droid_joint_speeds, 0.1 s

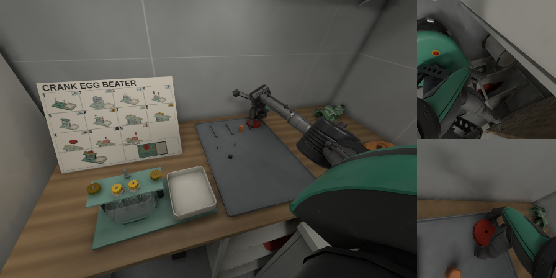R joints 56 54 -40 46 34 -62 53, 560 -651 880, -1 0 -100, 48 -88 0, 79, tips 15 0 124, 23 94 125, 6 95 125, -9 40 66, -21 39 59. L joints -23 17 16 81 94 -74 60, 275 231 694, 37 -91 18, -12 15 98, 96, tips 15 12 123, 21 -106 124, 4 -106 125, -13 -107 122, -28 -104 102. Torso joints 287. Base. Head -34 36. Camera 108 -49 1352, 62 -45 -64, -56 -83 5

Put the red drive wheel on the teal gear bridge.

[0.01, -0.04, -0.01, -0.06, -0.01, 0.04, -0.01, 0.28, 0.001, 0.023, 0.000, 0.000, -0.023, 0.000, 0.000, -0.019, 0.000, 0.000, 0.000, 0.000, 0.000, 0.000, 0.000, 0.00, 0.00, 0.00, 0.00, 0.00, 0.00, 0.00, 0.00, 0.000, 0.000, 0.000, 0.000, 0.000, 0.000, 0.000, 0.000, 0.000, 0.000, 0.000, 0.000, 0.000, 0.000, 0.000, 0.000, 0.000, 0.000, 0.00, 0.00, 0.00]
